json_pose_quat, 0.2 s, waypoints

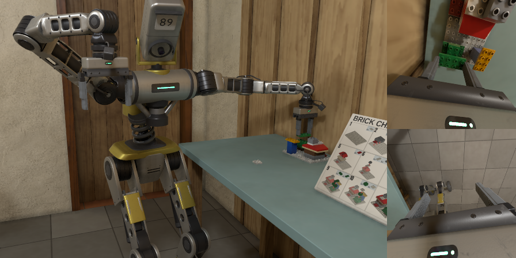R 369 -321 344, 0 0 -100, 0 -100 0, 110. L 193 704 96, 0 0 -100, -13 -99 0, 57. Base. Camera 1286 -647 497, -81 53 -23, 55 84 1
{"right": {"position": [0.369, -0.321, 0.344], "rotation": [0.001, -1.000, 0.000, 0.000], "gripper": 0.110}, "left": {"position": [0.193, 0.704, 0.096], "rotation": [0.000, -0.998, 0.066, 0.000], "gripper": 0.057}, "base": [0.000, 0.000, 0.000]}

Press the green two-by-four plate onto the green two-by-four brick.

{"right": {"position": [0.369, -0.321, 0.343]}, "left": {"position": [0.192, 0.704, 0.089], "rotation": [0.000, -0.998, 0.067, -0.001], "gripper": 0.047}}
